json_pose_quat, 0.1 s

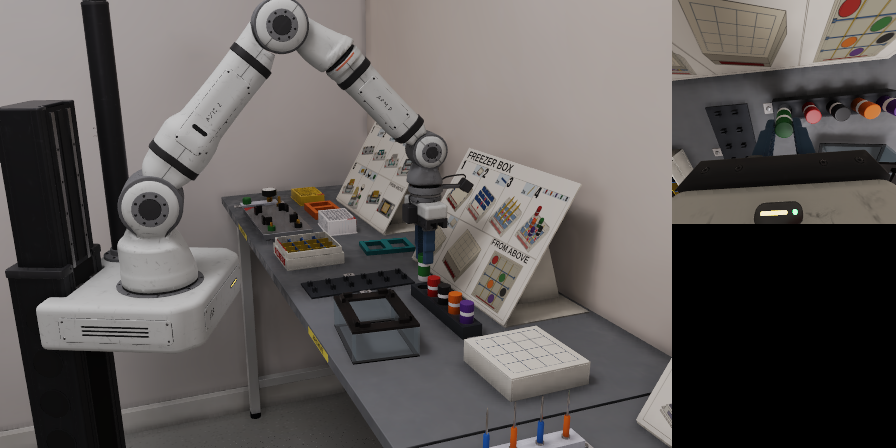R 569 164 943, 0 0 -100, 41 -91 0, 24. Base. Camera 554 -1178 1410, -12 95 -28, 99 12 -3
{"arm": {"position": [0.569, 0.164, 0.943], "rotation": [0.002, -0.977, -0.212, 0.002], "gripper": 0.024}, "base": [0.000, 0.000, 0.000]}

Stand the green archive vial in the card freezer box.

{"arm": {"position": [0.554, 0.177, 0.974], "rotation": [0.002, -0.977, -0.212, 0.003], "gripper": 0.019}}
